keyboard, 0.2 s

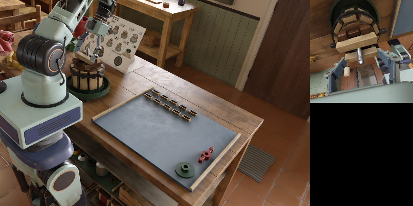R -260 614 1229, -31 86 -40, 78 -1 -63, 109. Base. Camera 830, 8 56 82, 99 -15 0

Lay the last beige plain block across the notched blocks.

> f5 x9
